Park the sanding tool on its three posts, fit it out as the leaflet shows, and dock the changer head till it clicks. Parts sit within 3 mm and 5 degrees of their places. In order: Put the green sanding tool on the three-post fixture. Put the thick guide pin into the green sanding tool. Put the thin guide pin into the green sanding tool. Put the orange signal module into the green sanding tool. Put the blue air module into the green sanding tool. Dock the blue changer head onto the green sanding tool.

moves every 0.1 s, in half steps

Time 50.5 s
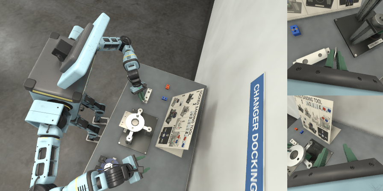C563 R522724263567568530540500408051e412702229 L521777379536579449418500443010e479739480

L447510568500492500500
L448516566499492502500
L456526557500494503500
L467536543502496501500
L480538522
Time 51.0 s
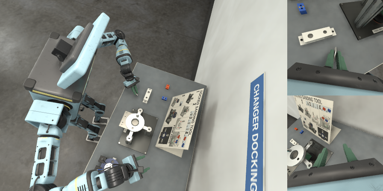C563 R522724263567568530540500408051e412702229 L508784396538579452422500438010e466738495

L494534508500498500500
L500524500
L500512500
L500504500
hold
hold
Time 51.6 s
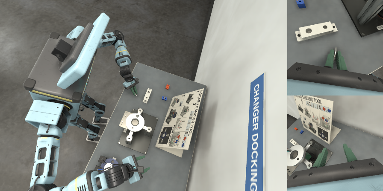C563 R522724263567568529540500408051e412702229 L508788396539579452422500437010e464740496

L500502500500500500510
hold
hold
hold
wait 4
L500500500503500502500
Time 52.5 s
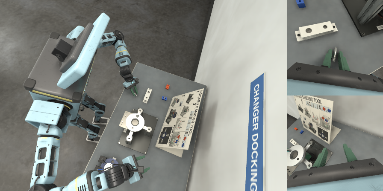C563 R522724263567568530540500408051e412702229 L508789396539579452422500437020e464740496

L500498500511500509500
L500498500519500515500e537488476
L501498498525502520500
L501500498528502522500
L500500500530500523500
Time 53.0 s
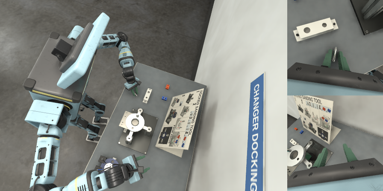C563 R522724263567568529540500408051e412702229 L508788396526591467422500438020e473738488

L500500500530500523500
L500502500530500523500
L500504500530500523500
L500502500530500523500
L500500500530500523500
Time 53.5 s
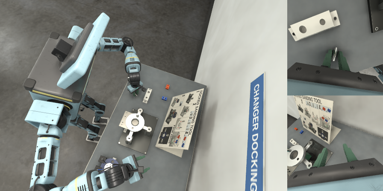C563 R522724263567568529540500408051e412702229 L508788396505600494422500437020e485736474

L500500500530500523500
L500500500530500523500
L500500500530500523500e534476440
L500502500528502522500e534462443
L500500500527502521500e527462445
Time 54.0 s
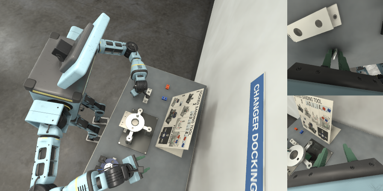C563 R522724263567568529540500408051e412702229 L508788396483596521422500437020e494731458

L501500498522500517500e520472452
L500500500516500512500
L500500500509500507500e509488479
hold
L500500500
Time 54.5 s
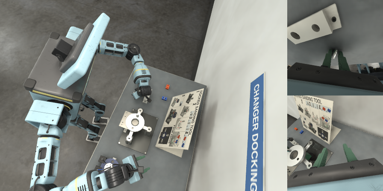C563 R522724263567568529540500408051e412702229 L508788396474591533422500437020e497726449

L500500500500500500500
hold
L500502500
L500506500e501494498
L500506500500500500479e501492498
L500506500e501496498
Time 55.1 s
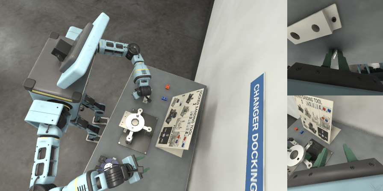C563 R522724263567568529540500408051e412702229 L508788396474591533422500437013e497725449

hold
hold
hold
hold
L496482499e505480504
L497458498e511454506
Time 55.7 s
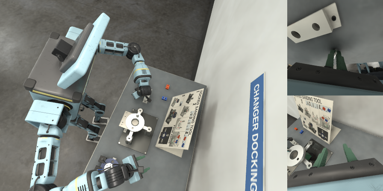C563 R522724263567568530540500408051e412702229 L508786396474591533422500437010e498723449

L501432486491502495500e512428507
L499424469483502489500e508434509
L497426455475502486500e504452511
L495442448473504486500
L498444445470504484500
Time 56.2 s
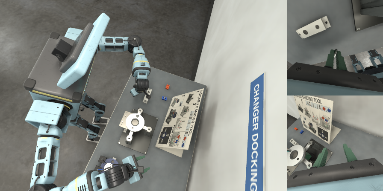C563 R522724263567568530540500408051e412702229 L507768385485598515420497440010e500709452

L499444443468504483500
L499444443468504483500
L499446443471504482500
L499444443471504482500e500496500
L499444443468504483500
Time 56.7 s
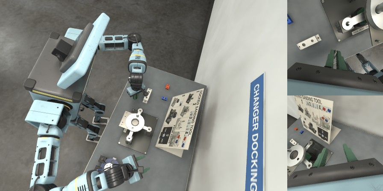C563 R522724263567568530540500408051e412702229 L507752369502599487417495445010e500705453

L499446443468506483500
L497446442469504481500
L496448441471504482500
L498450440470504484500
L497452439468506483500
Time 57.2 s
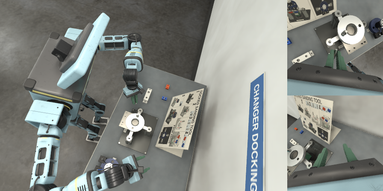C563 R522724263567568530540500408051e412702229 L507738353517590459414494450010e500704452

L497454439468506483500
L495460438468504483500
L496466436470504484500
L497476432470504484500
L497488429469504481500
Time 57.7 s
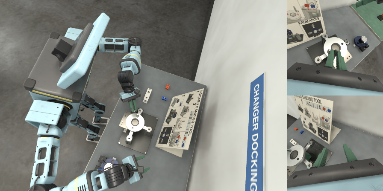C563 R522724263567568529540500408051e412702229 L506730336528571435411495455010e501707446

L495502428469504481500e501540470
L497512429468504483500e496550469
L498526435470504484500e492564471
L496534444474504485500
L498536458480502490500
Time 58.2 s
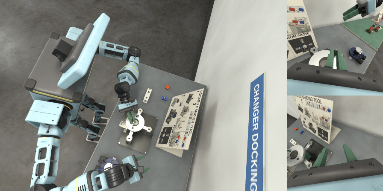C563 R522724263567568529540500408051e412702229 L505734319534549420408498460010e499722438

L498528470485502493500
L498518486
hold
L500502500
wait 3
L500502500501500498500
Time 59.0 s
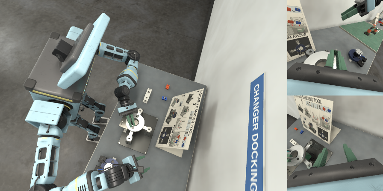C563 R522724263567568530540500408051e412702229 L505739315535542416408498461010e497728436

L501508498504500501500
L503512500506500502500
L502512501506500502500
L500512500506500502500
L500512500
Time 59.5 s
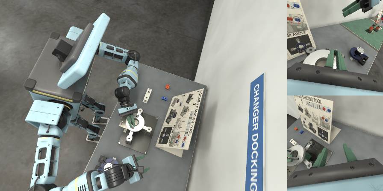C563 R522724263567568529540500408051e412702229 L505741315534547418408499461010e498727435

L500512500
L502512501
L500500500500500500500
L499492502
hold
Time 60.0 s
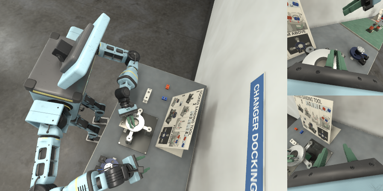C563 R522724263567568530540500408051e412702229 L505742315534547418408499461010e497728435

hold
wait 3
L500502503
L502506501
L502510501
L499512502
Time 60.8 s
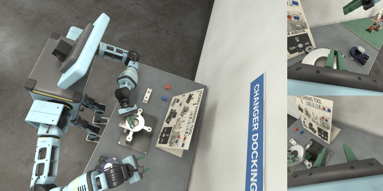C563 R522724263567568530540500408051e412702229 L505743315534547418408499461010e497729435

L499510502
L500512503
L500512503
L500510503
hold
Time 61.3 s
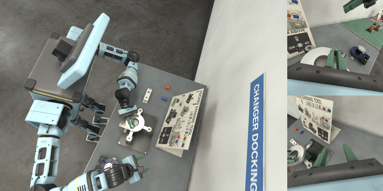C563 R522724263567568530540500408051e412702229 L505745315534546418408499461010e496731436

hold
L500500500500500500500
hold
hold
hold
L500500500500500500516
